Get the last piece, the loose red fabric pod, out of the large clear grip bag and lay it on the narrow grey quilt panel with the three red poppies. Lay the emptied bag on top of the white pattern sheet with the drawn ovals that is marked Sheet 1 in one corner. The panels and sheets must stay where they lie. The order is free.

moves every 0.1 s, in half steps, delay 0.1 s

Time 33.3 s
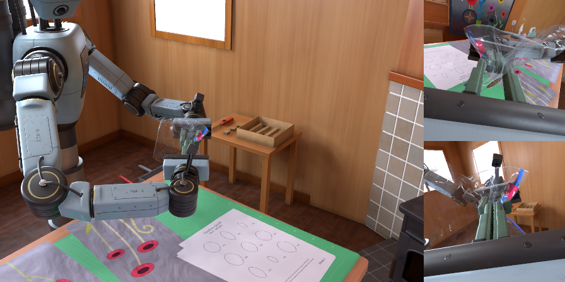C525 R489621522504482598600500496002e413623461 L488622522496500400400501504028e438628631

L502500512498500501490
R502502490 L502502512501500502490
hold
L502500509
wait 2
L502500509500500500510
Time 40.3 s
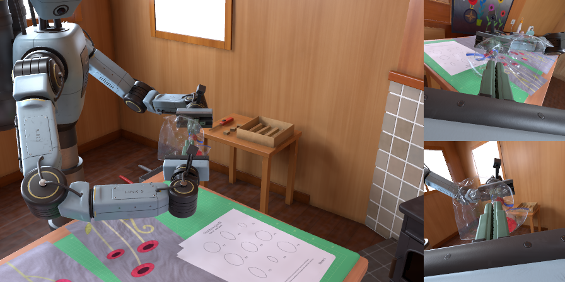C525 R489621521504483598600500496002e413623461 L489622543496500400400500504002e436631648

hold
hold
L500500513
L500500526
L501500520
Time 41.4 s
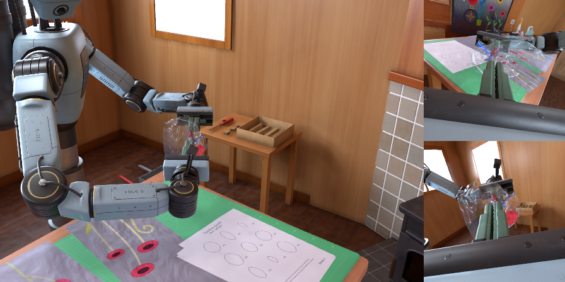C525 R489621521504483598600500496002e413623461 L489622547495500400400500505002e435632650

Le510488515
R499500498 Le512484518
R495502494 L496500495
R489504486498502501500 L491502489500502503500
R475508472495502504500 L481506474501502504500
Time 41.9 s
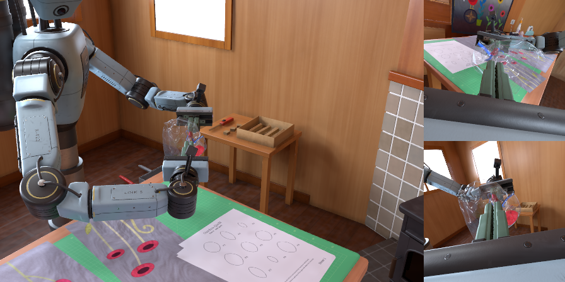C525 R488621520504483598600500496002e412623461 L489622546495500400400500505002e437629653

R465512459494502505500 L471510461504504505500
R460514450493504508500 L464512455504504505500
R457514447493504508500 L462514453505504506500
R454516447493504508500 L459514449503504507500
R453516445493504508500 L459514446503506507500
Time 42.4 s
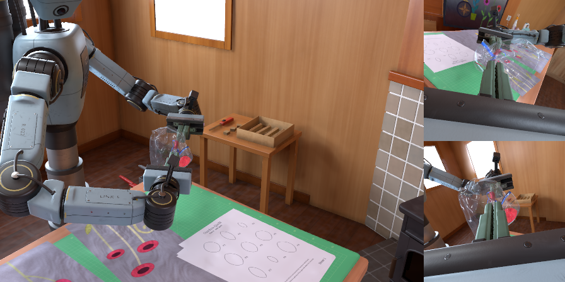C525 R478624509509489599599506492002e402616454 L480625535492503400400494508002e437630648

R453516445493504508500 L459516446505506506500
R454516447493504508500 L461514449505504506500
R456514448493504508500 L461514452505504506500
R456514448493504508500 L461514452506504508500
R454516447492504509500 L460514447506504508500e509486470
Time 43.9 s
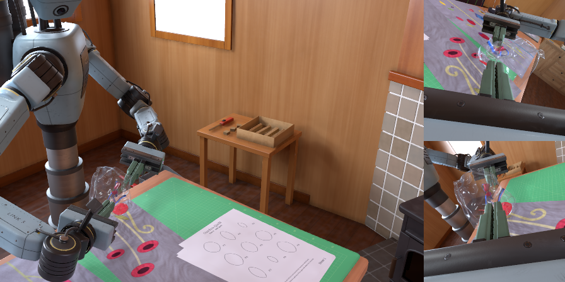C525 R444636470522510597594526476002e370608452 L449636496479514403405474518002e436627620

R496506485501500507500 L504504512501498507500e513492516
R500504490501500504500 L504504512501498504500
R499502493 L503502510501500504500
R499502496500500503500
R500500497
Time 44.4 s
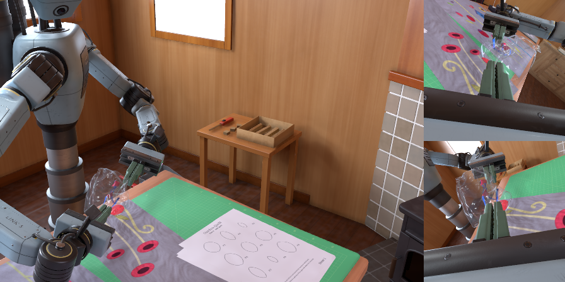C525 R443637467521510597592530477002e371608452 L449637497478514403406469517002e438626621

hold
hold
hold
R498504491501502504500 L506504511501498504500
R497508487502502509500 L505508516502498509500
R498506488502502509500 L507506515502498509500
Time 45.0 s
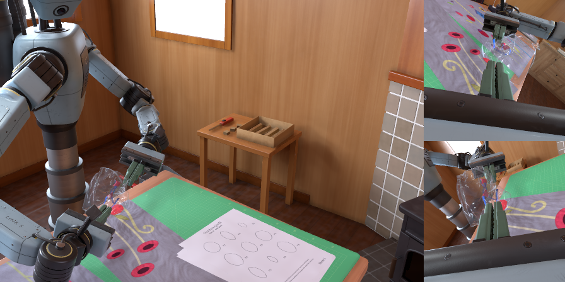C525 R443637467521510597592532476002e371608452 L449638497478514403407468517002e438626622

hold
hold
hold
R499502493499500506500 L509502511501496504500
R501504494497500513500 L508504509503496510500
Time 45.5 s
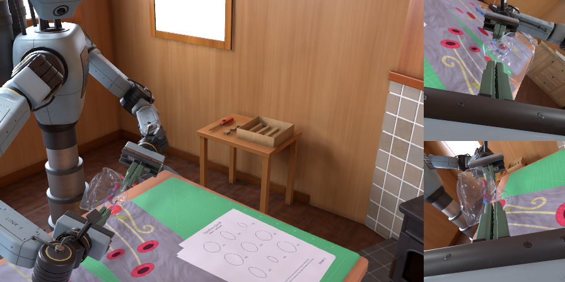C525 R443638466521510597590536476002e372608452 L449638498478514404408464516002e438626622

R502506496496502521500 L506504508508494519500
R502506499495504529500e499488496 L505504506511492527500
R503506500495504535500e497496500 L505506503514492530500
R503506500495504535500e497504503 L503506500515492531500
R503508503496506534500e495506504 L502506499514490530500
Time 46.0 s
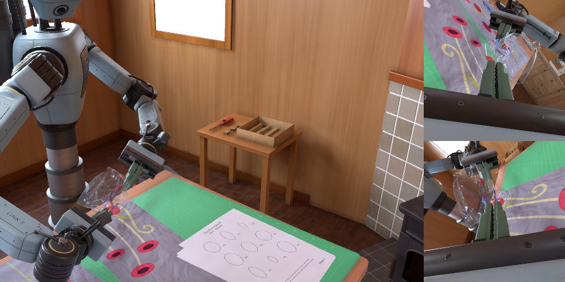C525 R444639467520519596578556473002e372605451 L449640498480519404417444506002e441622623

R504506505496506534500e495506504 L499506498514490530500
R503506507495506532500e497506503 L499506498512492531500
R503506507494506533500e497506503 L499506496512492531500
R505506506494508533500e497504503 L499506493514490530500
R504506505497508531500e497498500 L499504493513490528500
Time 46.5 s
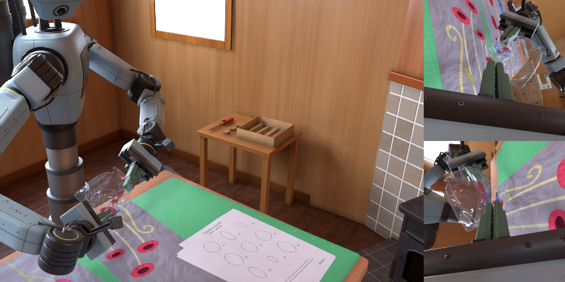C525 R444641468518529594555576466002e371607452 L449642497482526405437423491002e445615622

R501506504498506523500 L499504496509492521500
R500504503497504515500e498500501 L499504498506494513500
L499500498503498507500
R501500502500502503500
hold
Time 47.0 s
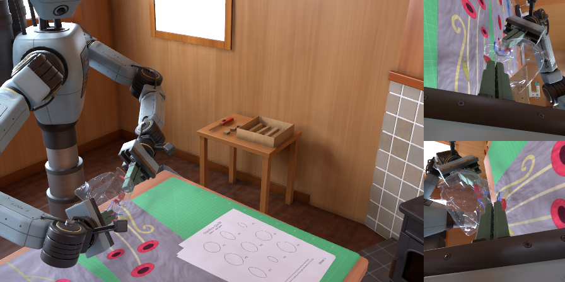C525 R445642469517534592541583462002e370607452 L449642496483529406449415483002e447610620

L500500500
hold
Le496512501
Le490524503
Le487530503
Le484530503
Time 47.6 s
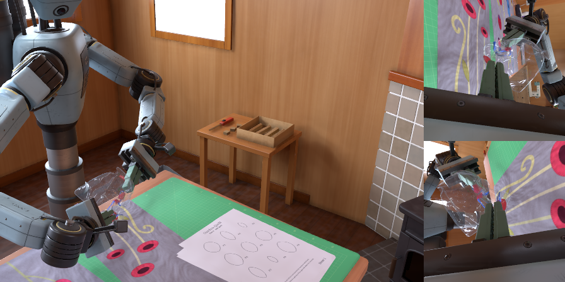C525 R445642469517534592540583462002e370607452 L449642496482529406449416483002e446612620

Le480534501
Le476536499
Le476536499
R501500502501500504500 L500502500501498504500
R501500504500502510500e499512506 L499500498502496509500
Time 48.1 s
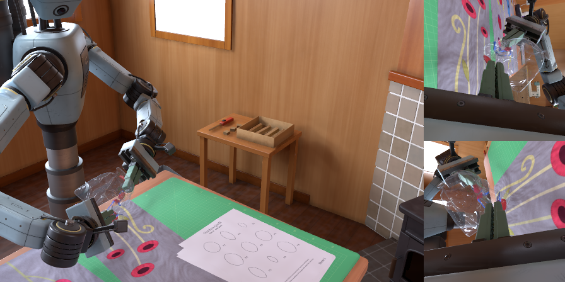C525 R445642469517534592540583462002e370607452 L449642496482529406449416483002e441621620

R499500508499506518500 L497500497505494516500
R499500511499510524500e489504506 L495500497509492524500
R500500513500512528500e489506506 L495498497511492527500
R501498514500512528500e491510508 L497498497510492528500
R499500514501512530500e491504505 L497498497510490528500
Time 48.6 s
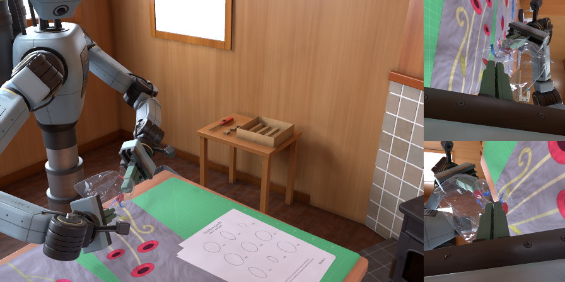C525 R445642471517538591522589459002e369609453 L448642495483532407465410475002e442619620

R499500514501512530500e494506505 L495500497511488530500
R500500513500512528500e493510508 L496498495511488530500e505486493
R501500514500512528500e495514509 L496498495510490528500
R501500514500514528500e493512508 L496500495509490527500
R500498513500514526500e493504503 L496500495510490525500
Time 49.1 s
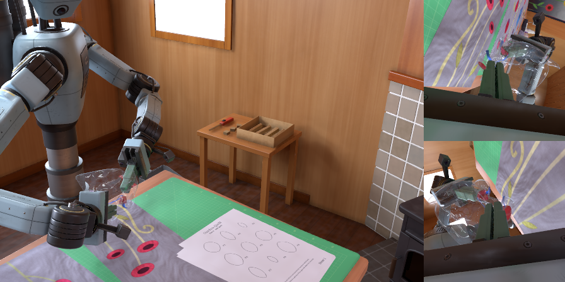C525 R445642475516542589492591458002e367611455 L447642494483537408494407464002e444615618

R499500508501510520500e494496499 L497500497508492519500
R499500506500506513500 L499498498504494512500e499498498
R501500504499502506500
hold
R500500500
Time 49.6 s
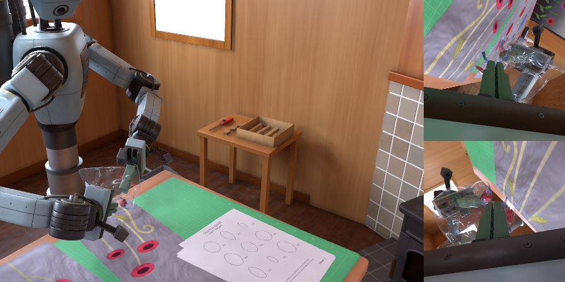C525 R445642477516545588475588459002e365610456 L447642494483539410510409459002e445613617

hold
L500500500
L500500500501500502500
R500502500501502504500e501506502 L500502500501498504500
R502502499500504510500e504512505 L500502500502496509500
R504504499501506517500e508514504 L503502500505490516500
R506504498500510523500 L506502501508486522500
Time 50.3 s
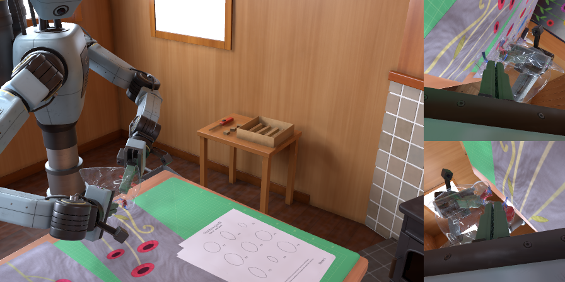C525 R445642477516546588471587460002e366612456 L447642494483539410514410458002e445613617

R506506498501512527500 L504506502509486527500
R503506497500512528500 L503506500508484529500
R503506497501512530500 L506504501508484529500
R506506498501512530500e510500497 L506504501510484528500
R506506498501512527500e510512502 L504506502509484527500
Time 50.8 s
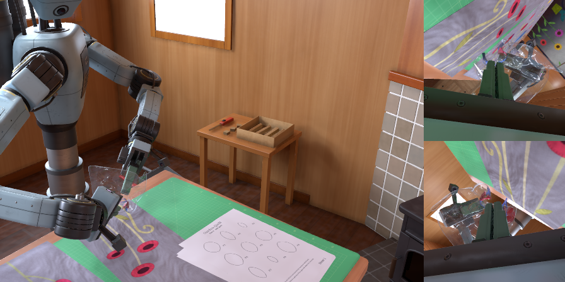C525 R446644477513549586447577465002e368609454 L448643494486543411541420456002e446610617

R506504498500512526500 L503506500509484527500
R506506498500512526500 L503504500507484528500
R506506498499514527500 L506504501507482528500
R506506498499514527500 L507506502509482527500
R504504499500512526500e509502498 L504504502507484525500
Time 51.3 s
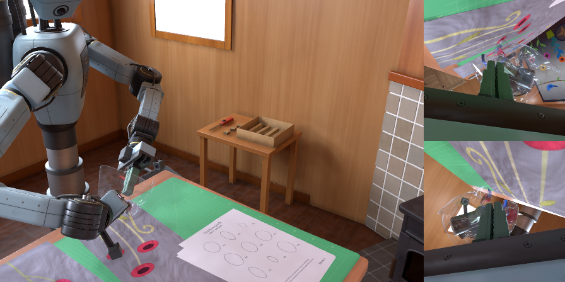C525 R448645476511551585425561473002e370609453 L449645494489546412566437459002e447607616

R504504499501508517500 L503504500505488519500
R503502497500506510500e504512505 L502502499503492510500e503490497
R502500499499504506500 L500502500501496504500
L500500500501500502500
hold
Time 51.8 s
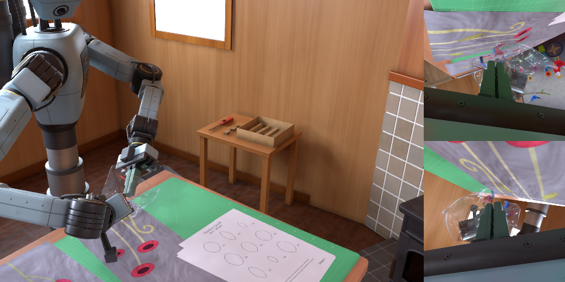C525 R449646476510553584415549479002e372610453 L450645494491548413578450463002e448605616

L500500500
hold
hold
R502500506
R503500513502498499500 L502500499
R504498525 L502498499499502498500
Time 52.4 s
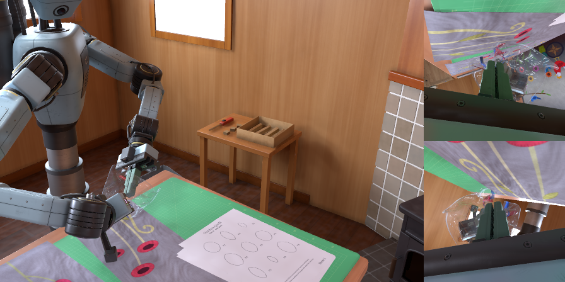C525 R449646476510553584415549479002e372610453 L450645494490549413578450463002e448605615

R506498533502498499500 L502498499497502497500
R506498536502498496500 L503498497497500497500
R506498536 L502498496497502497500
R504498527
R502498519502500499500
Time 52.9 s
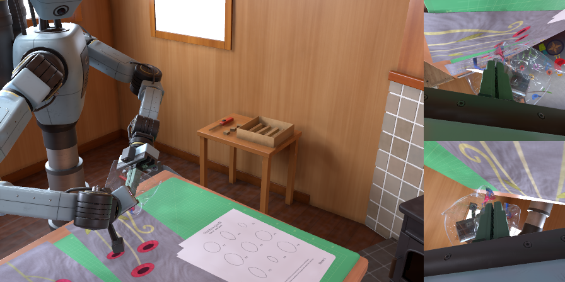C525 R450646484509552585417551478002e372611454 L451645494490548413576447463002e447606615

R502500509
hold
hold
hold
R497498487 L501498504
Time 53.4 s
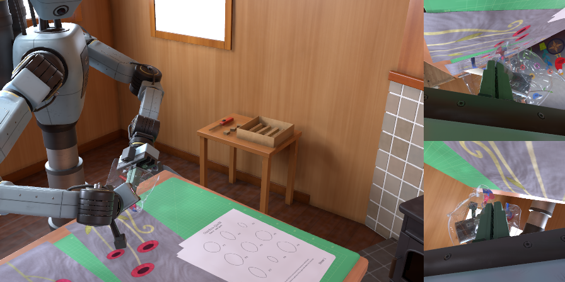C525 R451645487510551585417551479002e372612454 L451645494490547413576447463002e447606615

R496496473 L502496506
R498496468 L503496507
R499496473 L501496507499500498522
R499498483 L501496504
L501496502500500500500
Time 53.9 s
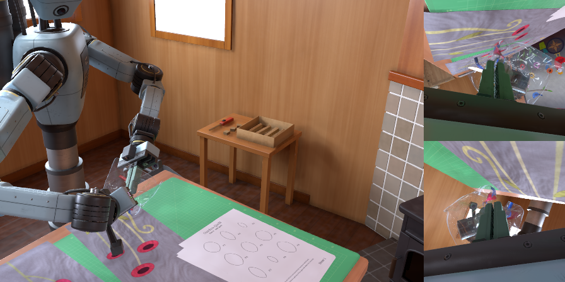C525 R450644480510551585417552479002e372611453 L451644495490547412576447463011e448605617

hold
L501496502
L502490512501502494500
L503484526501504486500
L504476540501506479500
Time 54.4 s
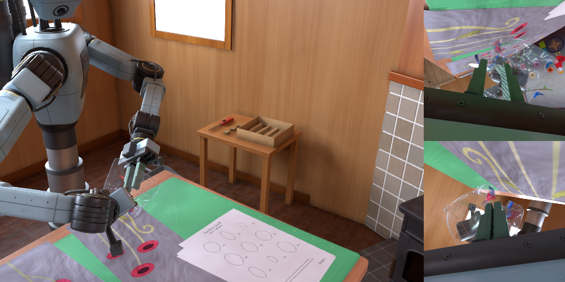C525 R450645480510551585417552479002e372611453 L451642497491548413574445462024e449604618

L508470548501506473500
L507472543501506476500
L504480530502504483500e513472528
L501490514501502492500e506486513
hold
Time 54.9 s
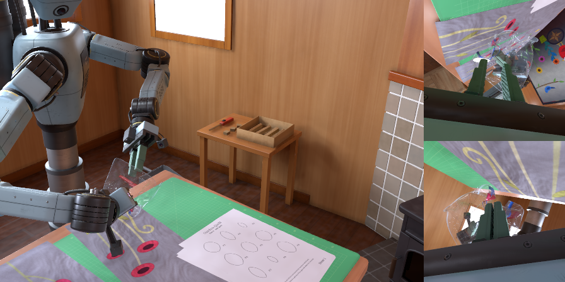C525 R450644480510551585417552478002e372611453 L453636507496550414560432458024e455595628

L498500501
hold
hold
R500498497502504506500
R499498493503510513500
R500498490505516519500
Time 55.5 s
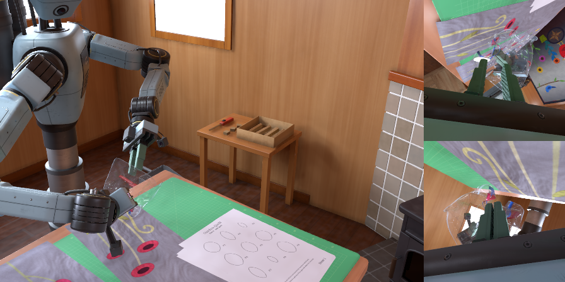C525 R450644480510551586416550480002e372610453 L453636507496550413560432458024e455595629

R498498488509520527500
R499498486510522531500
R501496486508522529500
R500496487510522528500e495512507
R500496487510522528500e493520511
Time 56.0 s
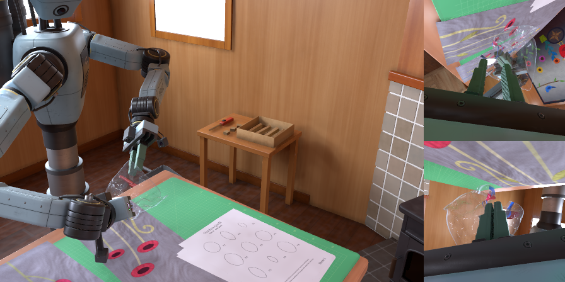C525 R450644477514548587404530499002e371608452 L453636507496550413560432458024e455595629

R500498487510524531500e494506505
R500498487510522531500
R499498486508522529500e493496501
R501496486508522529500e493512508
R501496486510524528500e495512507
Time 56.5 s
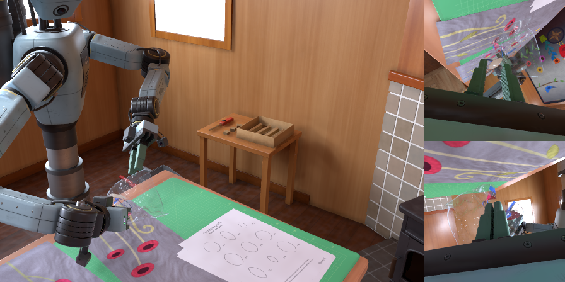C525 R450643473520545587402501521002e370610453 L453636507496550413560432458024e455595629

R501498486510522528500
R498500488508516522500
R499498493505512516500
hold
hold
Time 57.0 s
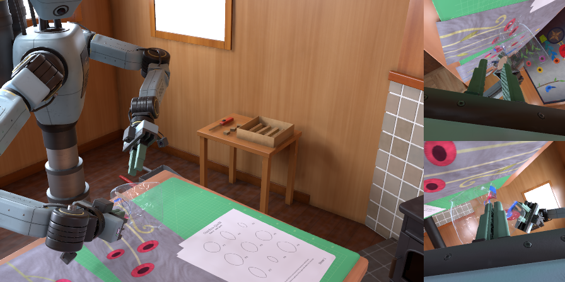C525 R450642470525543586410478538002e368610454 L453636507496550413560432458024e455595629

hold
hold
R508496507502504499500e497510505 L507498502499500496510
R517490517503508497500e496524514 L513494507498500491500
R531482532503514495500e492536522 L523488512496498483500
R542476543507520492500 L532482518494498477500
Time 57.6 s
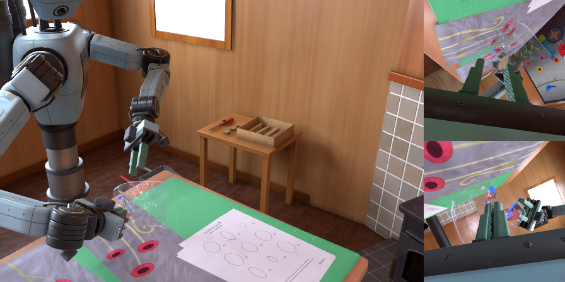C525 R452641471528542586411477540002e368612455 L454635508498550413558430458034e455595630

R549472551508524491500 L540480521493496469500
R554468554510526490500 L546476525492496465500
R555468556508526488500 L546476525491496466500e498516532
R555468556508528488500 L546476525491496466500
R555468556510528490500 L544476523492496465500
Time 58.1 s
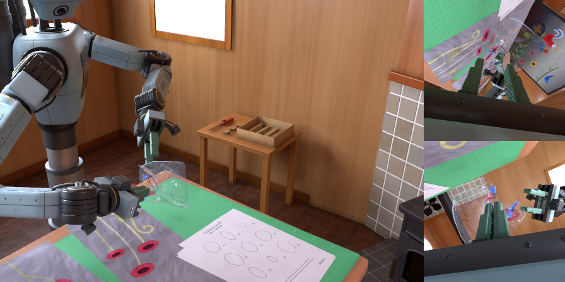C525 R465634485550534580420481557002e365619461 L465629514513542410537414465034e455599638

R554468554510528490500 L546476525492496465500
R556468553508528488500 L546474525492496465500e487534526
R553468553508526488500 L546474525491496466500e483542524
R550468549510524490500 L543474524492496468500e482542522
R545472543508522491500e521486481 L543476524494496467500e482538519
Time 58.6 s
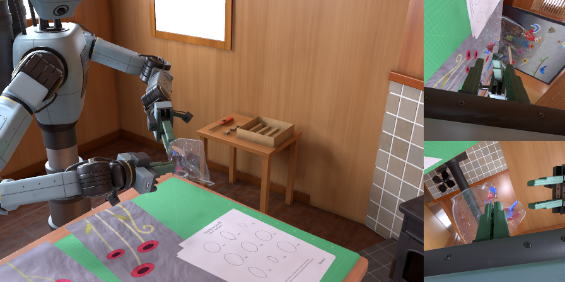C525 R480625500571521567435483574002e366624464 L477622520528528408508404473034e452607645

R531480532505518493500e517478476 L540478521492498468500e484534515
R518488522503510495500e512482483 L534480519493498472500e483530511
Re507492492 L525484516495498481500e488524507
R504500502500502500500 L518490509496498488500
R502502499 L508498504498498494500
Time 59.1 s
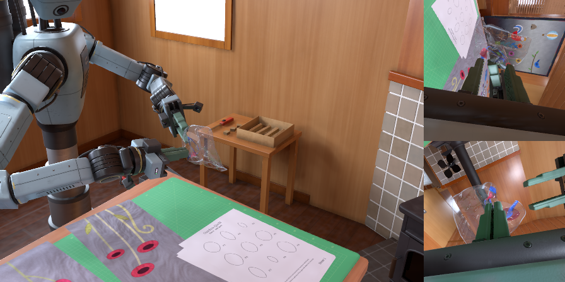C525 R487620508580514558444483581002e370620460 L487616526535514408483404479034e448615649

hold
hold
hold
hold
L499500498504500492500
L497500497507500484500e495510494
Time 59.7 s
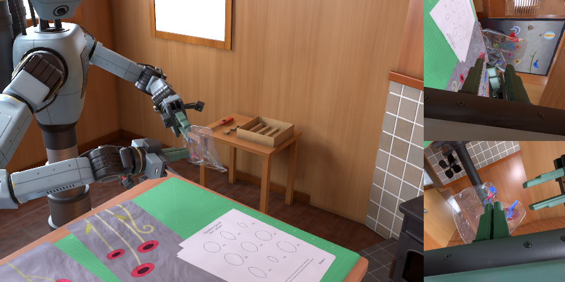C525 R488621508581514557445483582002e370620459 L488616526537512408480404480034e447616649

L497502497511500476500e491518492
L497504497513500469500e487522490
L497502497515500465500e487522490
L497502497516500466500e486522489
L499502496516500466500e486524489
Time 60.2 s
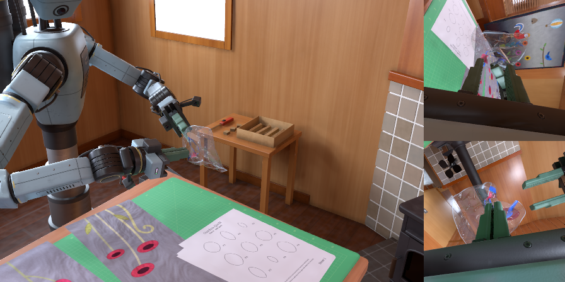C525 R487621508581514557445483582002e370620459 L487617526539512409458414470034e445620647

L496502495515500465500e484524487
L497504497515500465500e483524488
L497502497515500465500e483522488
L497502497515500465500e482524487
R500500500 L496502495515500467500e480524485
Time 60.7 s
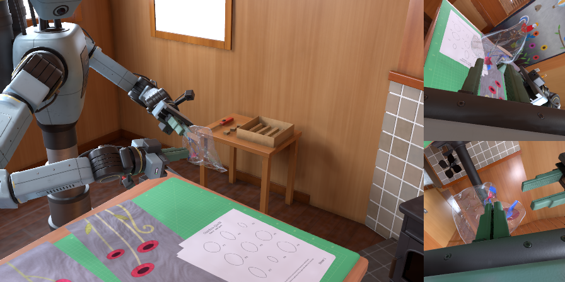C525 R487621508581514557445483582002e370620459 L487617525544512411433438459034e441626644

L496502495515500467500e480522485
L497502497515500465500e482522487
L497504497515500465500e483520488
L497502497515500465500e482520487
L496502495516500466500e475522482
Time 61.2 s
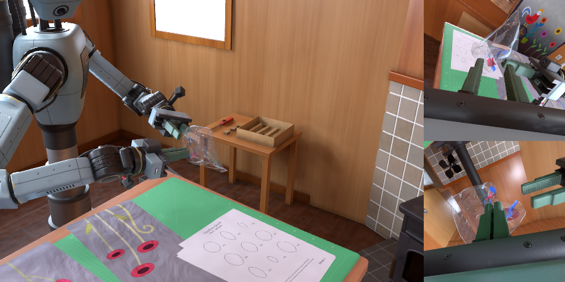C525 R487621508581514557445483582002e370620459 L486618524547510412418469452034e436632640

L497502497515500467500e471524480
L499502498511500473500e476520483
L499502498509500480500e483516488
L499500498506500488500
hold
